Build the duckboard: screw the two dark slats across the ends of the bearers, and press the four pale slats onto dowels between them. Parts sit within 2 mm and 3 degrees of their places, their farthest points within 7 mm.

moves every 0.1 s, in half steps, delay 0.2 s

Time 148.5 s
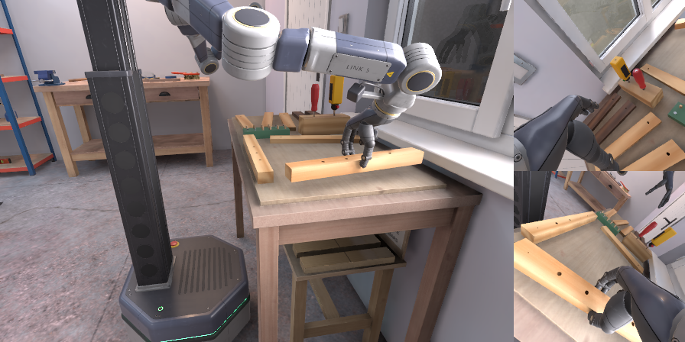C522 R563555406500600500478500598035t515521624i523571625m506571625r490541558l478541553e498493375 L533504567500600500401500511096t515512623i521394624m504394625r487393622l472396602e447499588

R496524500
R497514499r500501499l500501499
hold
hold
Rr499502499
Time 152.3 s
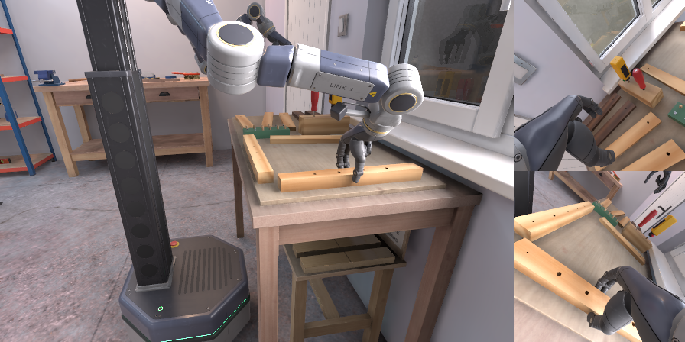C522 R562563405500600500484500599045t515516624i524576625m506576625r490543556l478542551e495496376 L533504567500600500401500511058t515490624i524418625m506416625r490460566l479461559e447499588

Ri500502500r500499503l501499505 Lt500492499i500506499m500504499r500499499l500500499
Rr500501504l501499504 Lt500498500i500501500m500502500r500499500l500500501
Lt500490499i499505500m500506499l500500499
Rr500501503l500499502 Lt500502500i500498500m500499500r500500501l500500501
R497488499r500500502l500500502 L496502489i500498500m500499500
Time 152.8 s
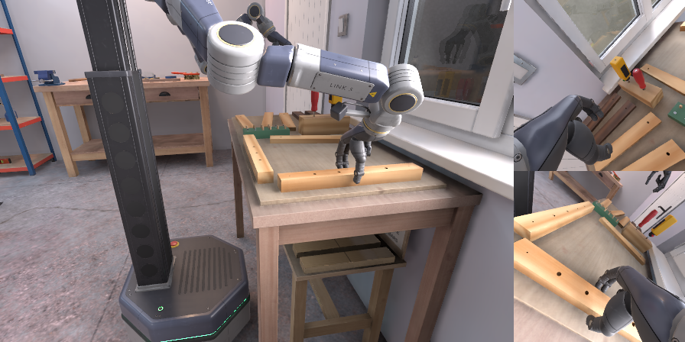C522 R561563405500600500484500599051t515513624i524580625m506580625r490541562l479539557e495496376 L533504567500600500401500511049t515485624i524421625m506420625r490460565l479461559e447499588

R497468499 L491510471500498500500
R497450497500508500500r500499501 L483518446500496500500
R493440492500524500500r500499501e471492471 L478526423500496500500
R488440485500534500500e456496466 L477530410500494500500
R480444476502536499500e448500467 L475532404500494500500
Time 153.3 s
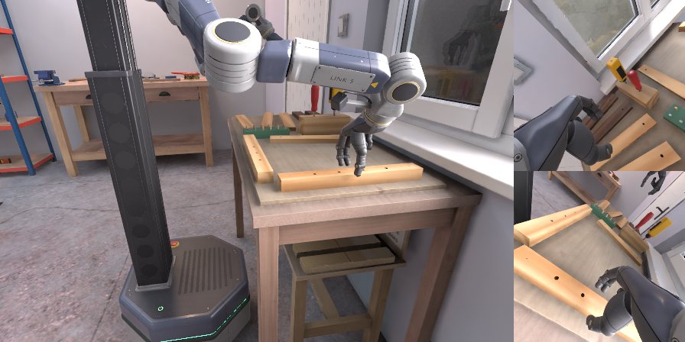C522 R561553405500600499492501600051t515513624i524580625m506580625r490541565l478539560e491495372 L530508556500600500400500509052t515486624i524420625m506420625r490460566l479461560e447503585

R475450469502536499500 L475534404500494500500
R471456464500536500500 L476534406500494500500
R470458462500536500500 L476532406500496500500e524522469
R470458462500536500500 L474532407500496500500e529520469
R468456463500536500500 L476534406500494500500e535522463
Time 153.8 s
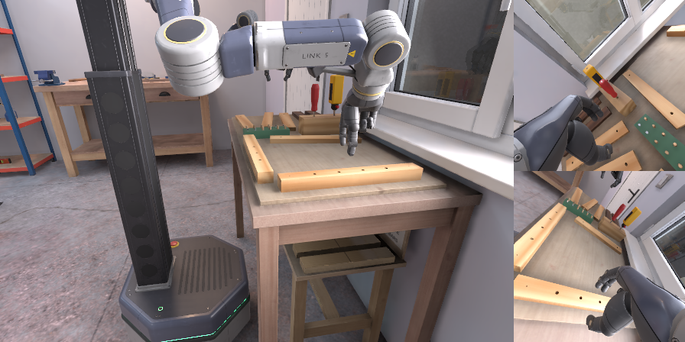C522 R555541397500600500524500597051t515513624i524580625m506580625r490540566l478539560e475496365 L524517532500600500400500503052t515486624i524420625m506420625r490460566l479461560e451511576

R468456463501534502500 L476534406500494500500e539522457
R472460466501532502500 L476532406500494500500e541520452
R476468471500528500500 L476534406500494500500e542520447
R484478481500518500500 L474534407500494500500e540518443
R493490494500508500500 L475534409500494500500e538518438
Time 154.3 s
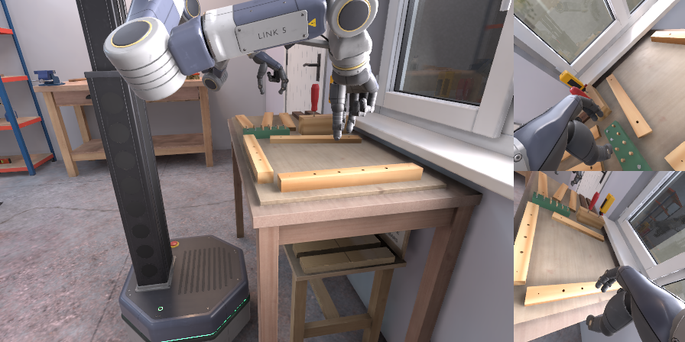C522 R547529387500600500554500584051t515513624i524580625m506580625r490540566l478539560e461496362 L517526506500600501400500498052t515486624i524420625m506420625r490460566l479461560e462517563

R498496501 L477534408500494500500e536516434
L476532406498496501500e535510430
L476532406497496499500e535506430
L474534407499494498500e536500428
L473532405500494500500e536494423
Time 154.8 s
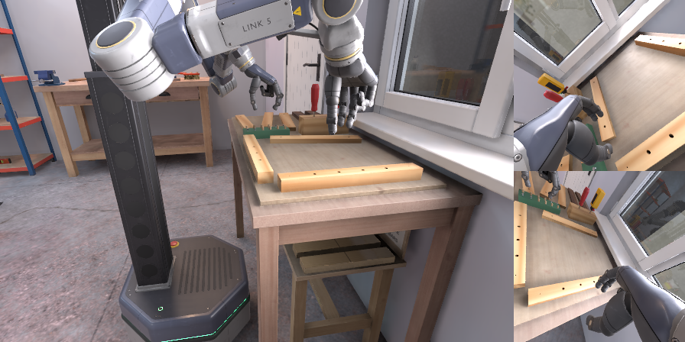C522 R546528385500600500559500581051t515513624i524580625m506580625r490540566l478539560e459496362 L511536479500600500400500492052t515486624i524420625m506420625r490460566l479461560e472521544

L473532405500496500500e532490423
L477540414497496499500e520492432
L480550433497496499500
L485552456
L493546481498498501500
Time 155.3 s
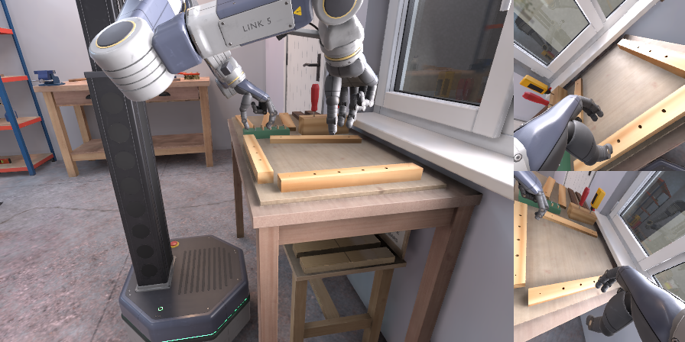C522 R546528385500600500559500581051t515513624i524580625m506580625r490540566l478539560e459496362 L504548453500600501401500486052t515486624i524420625m506420625r490460566l479461560e478519524

L497530497
L498512501
hold
hold
hold
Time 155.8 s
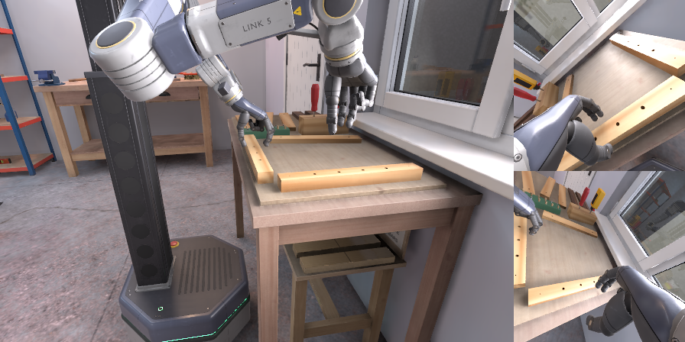C522 R546528385500600500559500581051t515513624i524580625m506580625r490540566l478539560e459496362 L503556450500600500401500485052t515486624i524420625m506420625r490460566l479461560e477520523

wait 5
R497498503 L497498503
hold
L499500503
L499500503
hold
L498500501t500496500i500504500m500504500
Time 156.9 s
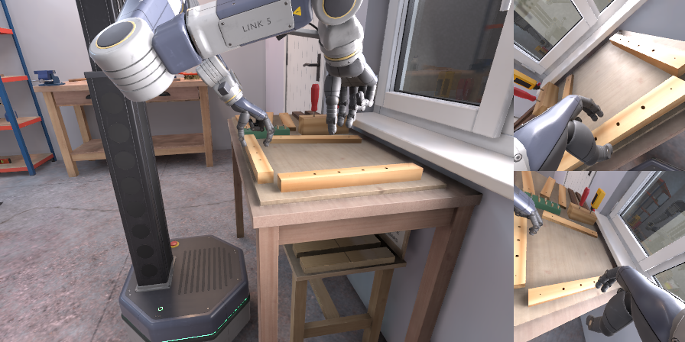C522 R546528385500600500559500581051t515513624i524580625m506580625r490540566l478539560e459496362 L503556450500600500401500485052t515486624i524420625m506420625r490460566l479461560e476520524

L499510503t500495500i500505500
L501520504t500495500i500505500m500504500
L499526503t500496500i500505500m500504500
L498526501t500497500i500505500m500504500
L498518501t500497500i500505500m500504500
L499510503t500502500i500501500m500504500
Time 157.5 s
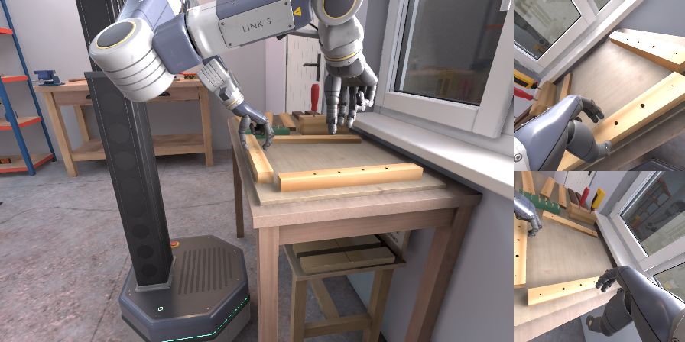C522 R546528385500600500559500581051t515513624i524580625m506580625r490540566l478539560e459496362 L503560451500600500401500485040t515481624i524426625m506425625r490460566l479461560e474521525

Li500499500m500504500
Lt500496500i500502500m500501500l500500499
L498500501t501488498i499506499m500503499r500500498l500500498
L498498501t501481496i499509498m500506497r500500497l501500497
L498486501t501481496i499509498m500508497r500500497e512494497
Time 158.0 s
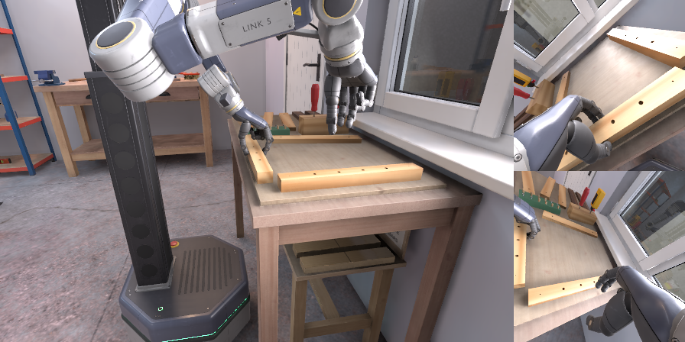C522 R546528385500600500559500581051t515513624i524580625m506580625r490540566l478539560e459496362 L503562451500600500401500485038t515481624i524429625m506429625r490460566l478461560e474521525

L499472503i499510498m500509497r500500497l501499497
L501458504500508500500r500500497
L503452503500518500500r500500497l500500498
L511454506500526500500r500500497l500500498
L523462510500532500500
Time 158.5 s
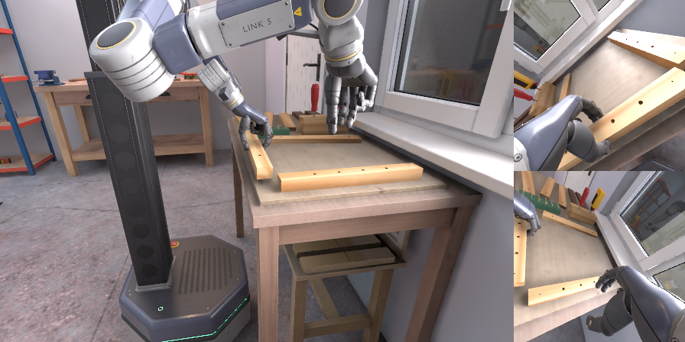C522 R546528385500600500559500581051t515513624i524580625m506580625r490540566l478539560e459496362 L504556451500600500401500490035t515479624i523430625m506429624r490460561l479460555e477520526

L533476513499534498500r500499497l500499498e514490540
L540488514499534498500
L541494516500536500500
L541498516500536500500m499508498r500499499l500499498
L543498515500534500500
